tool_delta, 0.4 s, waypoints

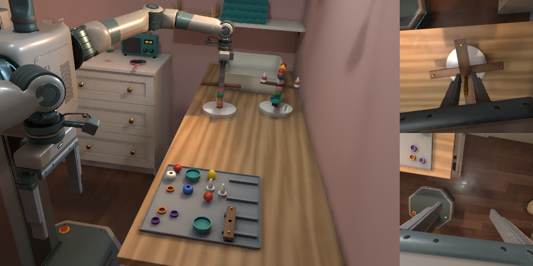R -263 471 533, 0 100 0, -16 0 -99, 128. L 133 548 1555, 0 100 0, 8 0 100, 28. Base. Camera 698, 2 47 88, 100 -5 0

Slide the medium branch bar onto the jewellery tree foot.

R500500500 L500499502500500500485 B500500500
